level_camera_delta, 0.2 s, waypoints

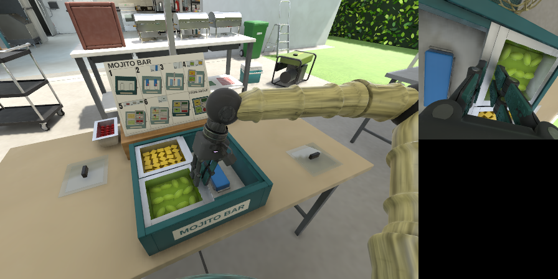R -28 416 337, -27 95 -12, -88 -30 -38, 18. Base. Head -8 39. Camera 538, 0 63 78, 100 0 0

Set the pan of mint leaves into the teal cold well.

R500491500 B500500500 E501500
